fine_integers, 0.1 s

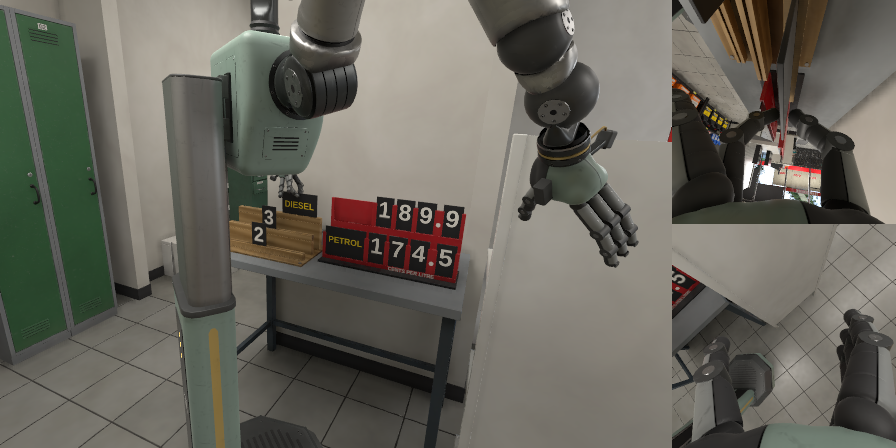R 355 -562 383, 58 8 -81, 0 -100 -10, 126, tips 0 -75 145, 23 74 147, 0 74 147, -23 74 147. L 372 513 230, 23 -49 -84, 83 55 -10, 9, tips 0 14 145, 23 -101 131, 0 -13 147, -23 -100 131. Base. Camera -239 -831 529, 49 82 -28, 86 -50 4
35462,-56172,38273,-29037,471,-9293,12610,0,-7531,14509,2303,7364,14674,0,7363,14674,-2303,7364,14674,37180,51333,23005,12234,23478,-4782,922,0,1440,14488,2303,-10107,13063,0,-1252,14654,-2303,-10033,13126,0,0,0

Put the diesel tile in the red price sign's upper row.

35450,-56151,38282,-29026,475,-9289,12610,0,-7528,14510,2303,7360,14675,0,7360,14675,-2303,7361,14675,37206,51356,23014,12234,23476,-4781,17,0,940,14488,2303,-10286,12894,0,-752,14654,-2303,-10312,12858,12,-7,2
